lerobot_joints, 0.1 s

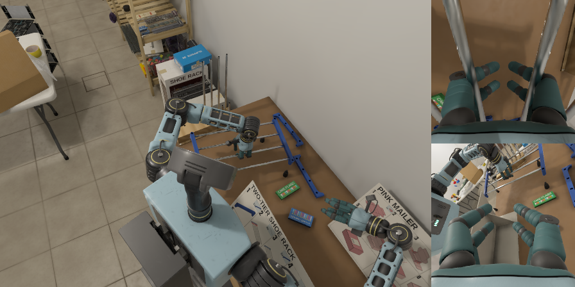R joints 35 59 -23 93 -49 88 -119, 452 -211 302, -10 92 -37, 74 -18 -64, 34, tips 19 -25 131, 19 25 131, -19 25 131, -19 -25 132. L joints 81 49 -94 100 -104 90 118, 474 245 120, -1 19 -98, 42 89 17, 13, tips 19 16 126, 19 -13 125, -19 -13 125, -19 15 125. Torso joints 718. Base. Camera -133 -288 1273, 38 45 -81, 75 -66 -1
{"right_j1.pos": 34.9, "right_j2.pos": 58.9, "right_j3.pos": -23.5, "right_j4.pos": 92.7, "right_j5.pos": -48.9, "right_j6.pos": 87.9, "right_j7.pos": -118.6, "right_grip.pos": 30, "right_thumb_x.pos": 18.6, "right_thumb_y.pos": -25.1, "right_thumb_z.pos": 131.0, "right_index_x.pos": 18.6, "right_index_y.pos": 24.9, "right_index_z.pos": 131.2, "right_middle_x.pos": -18.6, "right_middle_y.pos": 25.3, "right_middle_z.pos": 131.4, "right_ring_x.pos": -18.6, "right_ring_y.pos": -24.8, "right_ring_z.pos": 131.6, "left_j1.pos": 80.5, "left_j2.pos": 48.8, "left_j3.pos": -93.7, "left_j4.pos": 100.3, "left_j5.pos": -104.3, "left_j6.pos": 89.5, "left_j7.pos": 118.1, "left_grip.pos": 11, "left_thumb_x.pos": 18.8, "left_thumb_y.pos": 15.6, "left_thumb_z.pos": 125.8, "left_index_x.pos": 18.6, "left_index_y.pos": -13.1, "left_index_z.pos": 125.0, "left_middle_x.pos": -18.6, "left_middle_y.pos": -13.0, "left_middle_z.pos": 124.9, "left_ring_x.pos": -18.6, "left_ring_y.pos": 14.8, "left_ring_z.pos": 125.2, "t1.pos": 718.1, "forward.pos": 0.0, "left.pos": 0.0, "turn_left.pos": 0.0}

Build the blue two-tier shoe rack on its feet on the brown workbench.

{"right_j1.pos": 34.9, "right_j2.pos": 58.9, "right_j3.pos": -23.5, "right_j4.pos": 92.8, "right_j5.pos": -48.9, "right_j6.pos": 87.8, "right_j7.pos": -118.6, "right_grip.pos": 31, "right_thumb_x.pos": 18.6, "right_thumb_y.pos": -25.8, "right_thumb_z.pos": 131.0, "right_index_x.pos": 18.6, "right_index_y.pos": 25.5, "right_index_z.pos": 131.1, "right_middle_x.pos": -18.6, "right_middle_y.pos": 25.4, "right_middle_z.pos": 131.4, "right_ring_x.pos": -18.6, "right_ring_y.pos": -24.6, "right_ring_z.pos": 131.6, "left_j1.pos": 76.9, "left_j2.pos": 54.8, "left_j3.pos": -93.6, "left_j4.pos": 107.2, "left_j5.pos": -102.9, "left_j6.pos": 80.3, "left_j7.pos": 125.7, "left_grip.pos": 0, "left_thumb_x.pos": 18.8, "left_thumb_y.pos": 0.7, "left_thumb_z.pos": 120.9, "left_index_x.pos": 18.6, "left_index_y.pos": 7.9, "left_index_z.pos": 117.1, "left_middle_x.pos": -18.6, "left_middle_y.pos": 10.3, "left_middle_z.pos": 115.5, "left_ring_x.pos": -18.6, "left_ring_y.pos": -8.7, "left_ring_z.pos": 116.9, "t1.pos": 718.1, "forward.pos": 0.0, "left.pos": 0.0, "turn_left.pos": 0.0}
